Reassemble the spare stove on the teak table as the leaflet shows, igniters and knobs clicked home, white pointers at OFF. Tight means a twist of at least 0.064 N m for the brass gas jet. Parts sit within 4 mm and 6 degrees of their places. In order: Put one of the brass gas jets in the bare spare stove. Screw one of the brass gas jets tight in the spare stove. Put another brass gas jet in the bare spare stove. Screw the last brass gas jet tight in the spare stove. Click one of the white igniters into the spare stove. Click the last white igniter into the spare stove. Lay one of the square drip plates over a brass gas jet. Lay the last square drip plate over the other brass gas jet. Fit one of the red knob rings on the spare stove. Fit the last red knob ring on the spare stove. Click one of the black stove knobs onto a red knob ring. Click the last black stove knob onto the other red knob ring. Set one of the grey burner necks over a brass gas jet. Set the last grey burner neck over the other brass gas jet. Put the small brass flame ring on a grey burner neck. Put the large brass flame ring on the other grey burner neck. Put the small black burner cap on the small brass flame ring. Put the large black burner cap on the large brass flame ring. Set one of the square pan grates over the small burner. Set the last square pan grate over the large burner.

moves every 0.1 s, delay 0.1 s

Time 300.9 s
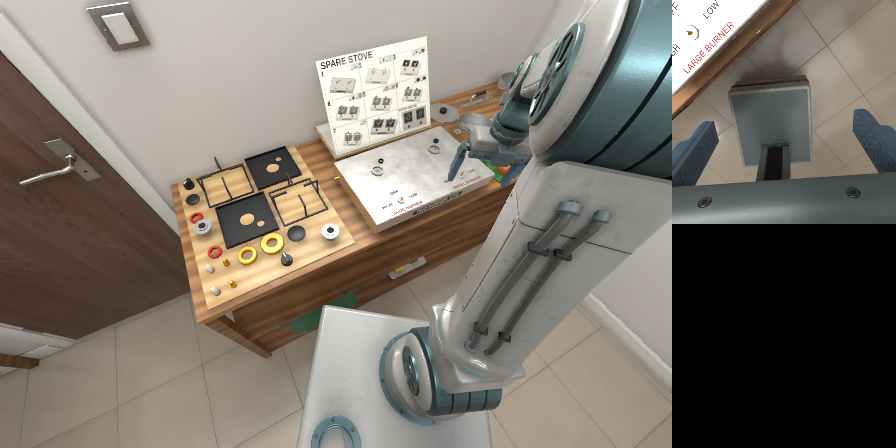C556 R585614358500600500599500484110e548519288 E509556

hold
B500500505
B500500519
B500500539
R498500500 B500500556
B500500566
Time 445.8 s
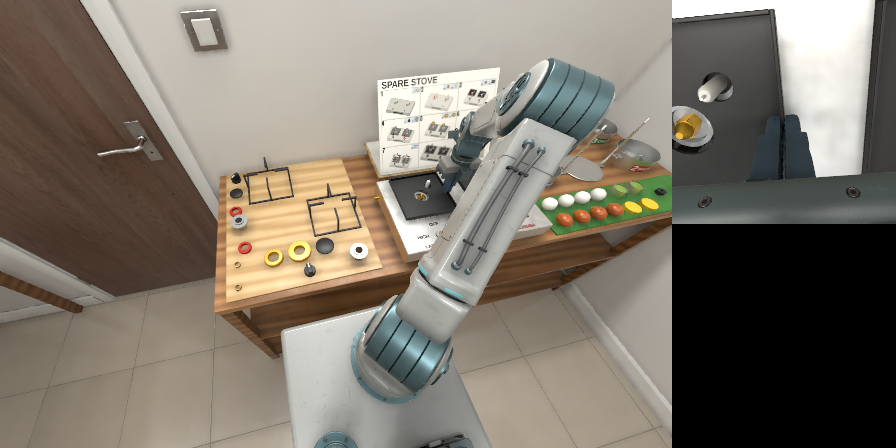C554 R593658399499600499598501521002e572547331 E486554

R499503500
R499507501
R500509501
R500508500
hold
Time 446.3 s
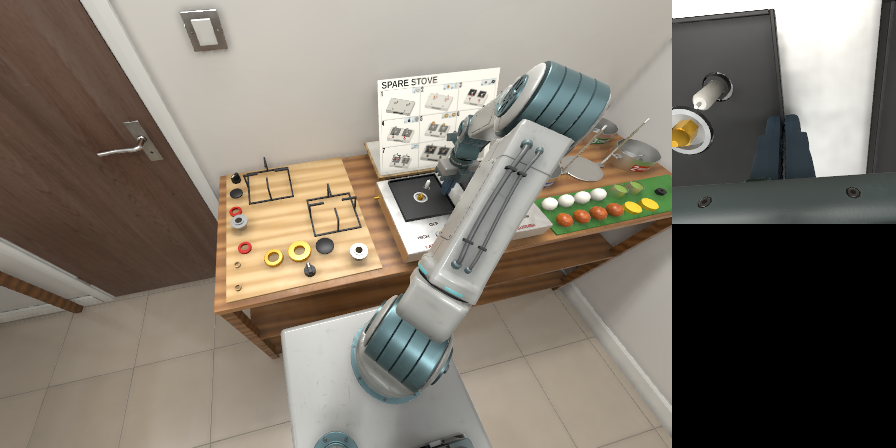C554 R593661399499600499598501521002e573548332 E486554

R500501499
hold
R500500500
R500500500500500500514
hold
hold
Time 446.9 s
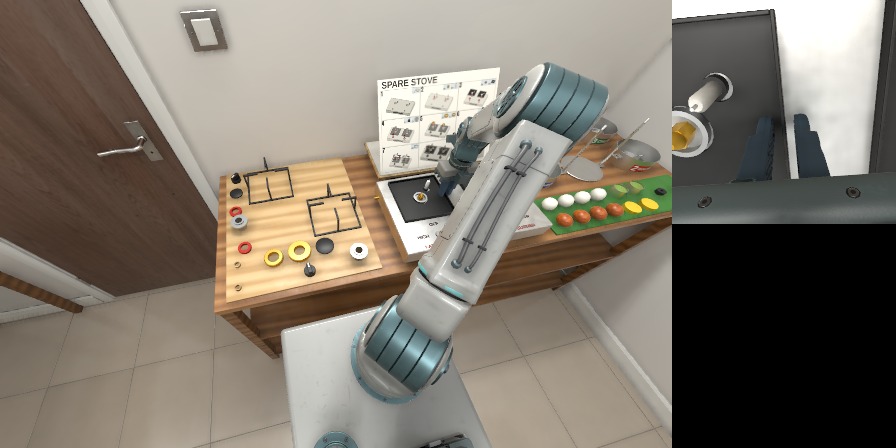C554 R593661399499600499598501521016e573549333 E486554

hold
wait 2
R496483499500500500536
R490468498
R474468493
R457481489
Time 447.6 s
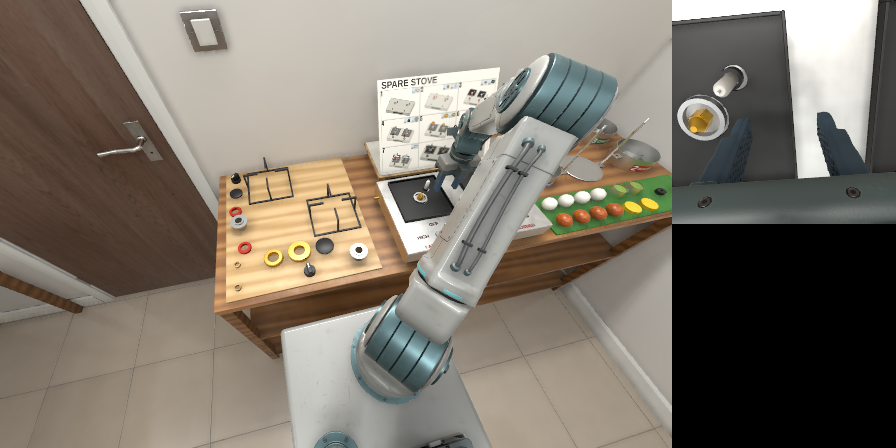C554 R590653398499600500598501520052e571545330 E486554

R447491487
R444495485
R444498485
R444500486
R444502485
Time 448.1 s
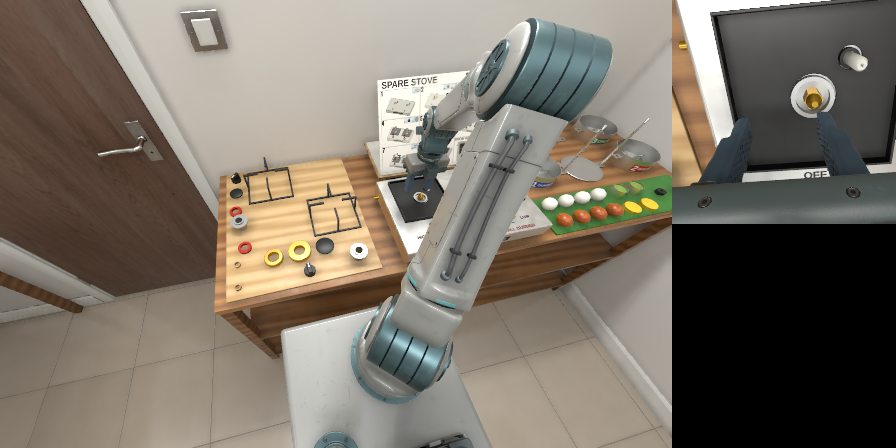C554 R562649391499600499598501521052e557535325 E486554

R445503485500499500500
R445503485
R444503486
R444503486
R444503485
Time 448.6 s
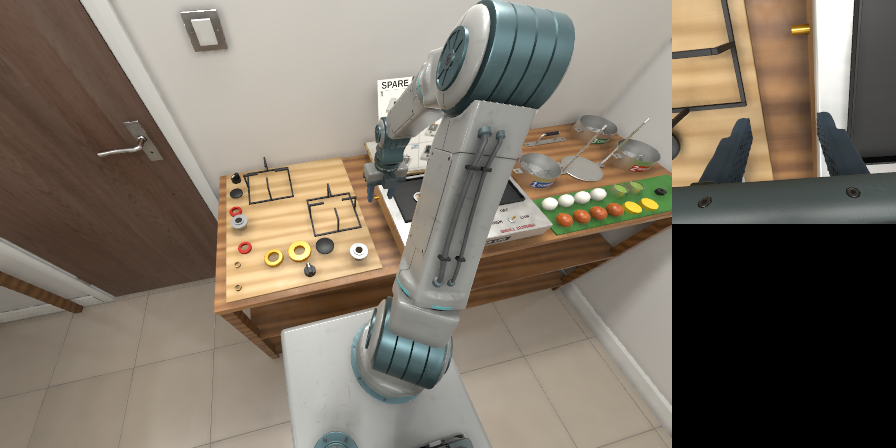C554 R533651383500600500598500521052e544530323 E486554

R444503485e479498500
R444503485e480499501
R445504486
R444504486
R444504485
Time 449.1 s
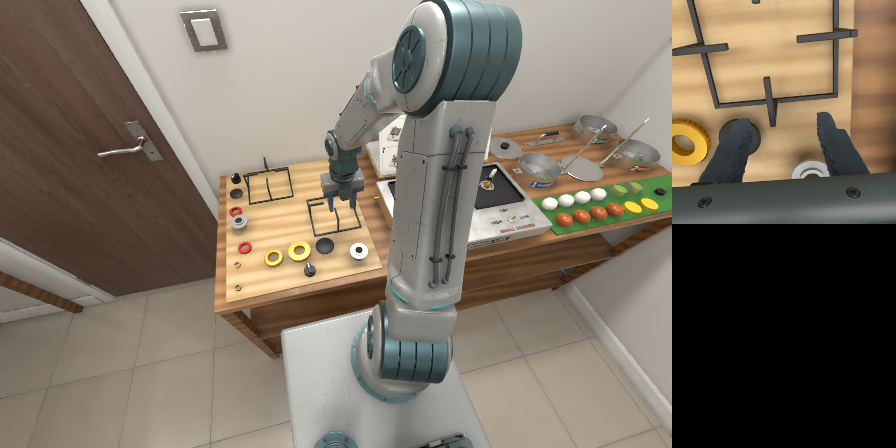C554 R504653376500600500598500521052e531529323 E486554

R445504485
R445505485
R445507486
R445507486
R445507486
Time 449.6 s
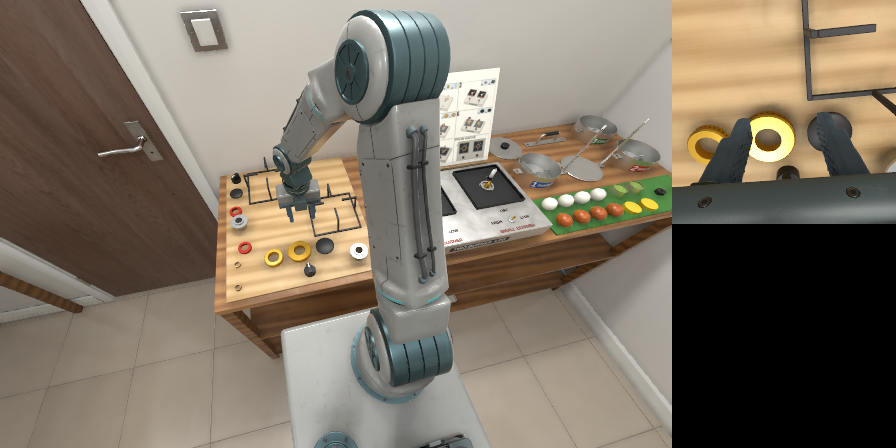C554 R475656368500600500598500521052e517531325 E486554

R445507485
R445508485
R445507486e469515504
R446508486e469517504
R450512487e469518504
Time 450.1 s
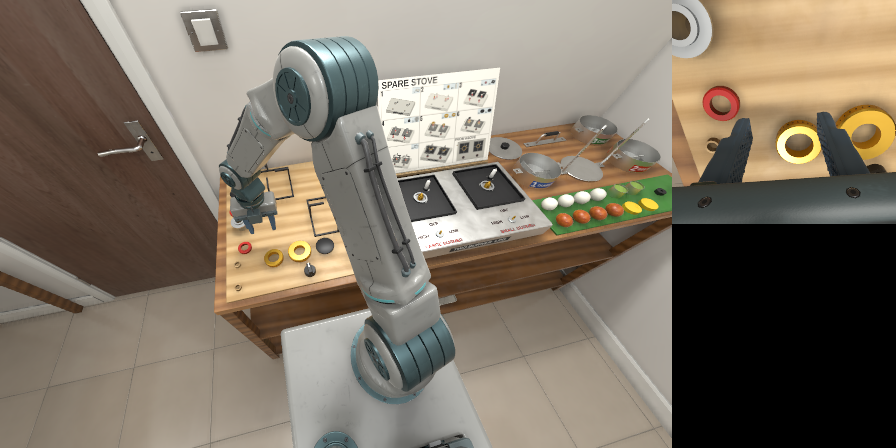C554 R446659361500600500598500521052e500538327 E486554

R458517489
R475520493
R490520497
R499513500
hold
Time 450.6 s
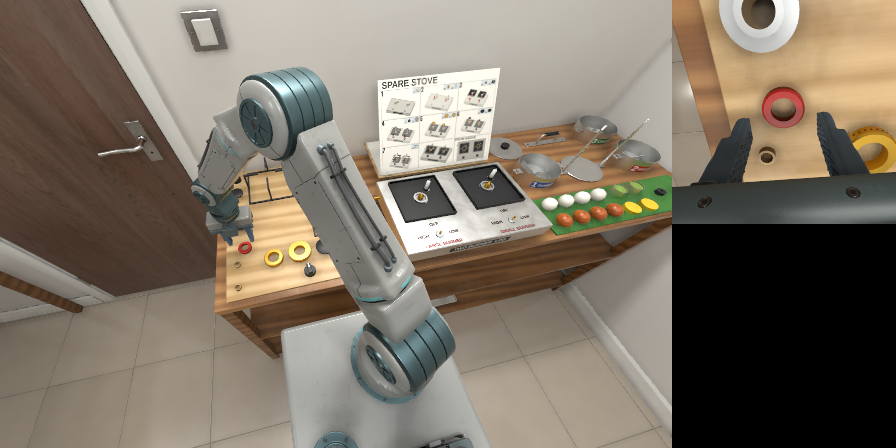C554 R431669357500600500598500521052e487547329 E486554

hold
hold
hold
R500511499
R500521499
